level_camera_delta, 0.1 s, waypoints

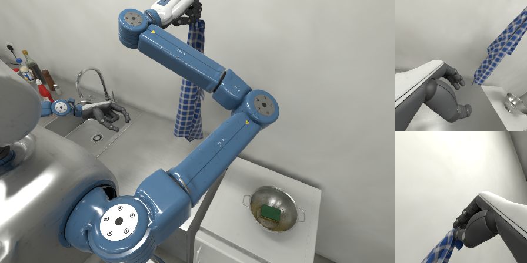R -4 283 867, 59 52 61, 37 -85 37, 0, tips 21 49 175, 33 65 176, 9 66 177, -15 61 80, -31 59 72. L -366 802 816, 78 49 -39, -44 -1 -90, 60, tips 21 -26 177, 34 -107 178, 9 -107 178, -14 -57 94, -30 -56 84. Camera 1149, 2 72 69, 100 -3 0

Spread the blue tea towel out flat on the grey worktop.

R500500500500499500501t503528489i496489495m498488492r500500500l501500501 L505504500500497502501t500500500i500500500r500500499l500499499
